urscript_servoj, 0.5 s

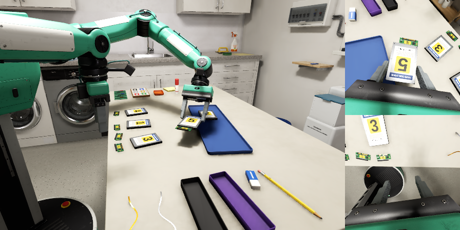R joints 98 -5 -95 94 -83 85 -146, 440 169 932, 0 -2 -100, 90 -44 1, 63. L joints -46 110 19 90 150 -54 87, 555 478 873, 17 -60 -78, -97 -25 -1, 69. Torso joints 562. Camera 908 -124 1163, -55 74 -38, 80 60 0
servoj([1.7108, -0.0797, -1.6503, 1.6326, -1.4413, 1.4861, -2.5529]) # right
rq_move(109) # right
servoj([-0.8065, 1.9207, 0.3375, 1.5705, 2.6206, -0.9504, 1.5243]) # left
rq_move(95) # left
set_torso([0.562])

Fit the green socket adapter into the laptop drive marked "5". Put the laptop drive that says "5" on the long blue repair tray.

servoj([1.7249, -0.0037, -1.6372, 1.7318, -1.4402, 1.4841, -2.5278]) # right
servoj([-0.8128, 1.8270, 0.3323, 1.4277, 2.5844, -0.8310, 1.7511]) # left
rq_move(117) # left
